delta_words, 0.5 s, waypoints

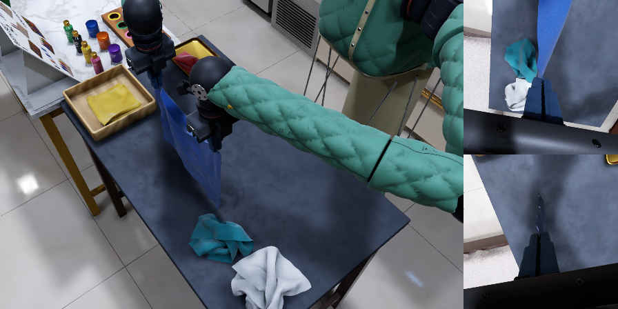R -193 787 796, 0 100 0, 79 -1 61, 2. L -36 786 592, 0 100 0, 79 0 61, 2. Base. Camera 1104, 0 81 58, 100 0 0

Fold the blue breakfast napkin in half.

R right 32 down 29 away 27 tipaway 1 open 2 L right 34 down 15 away 25 tipaway 1 close 2 B500500500
